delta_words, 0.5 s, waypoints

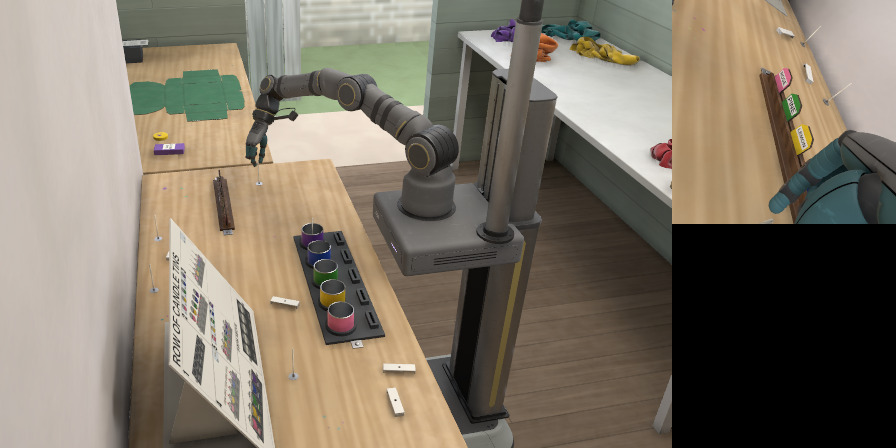R -218 895 1772, 0 100 0, -54 0 -84, 6, tips 12 26 105, 13 52 105, 5 37 62. Base. Camera 971, 1 53 85, 100 -1 0

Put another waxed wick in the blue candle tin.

R down 5 close 5t500506500i500495500m500500499 B500500500
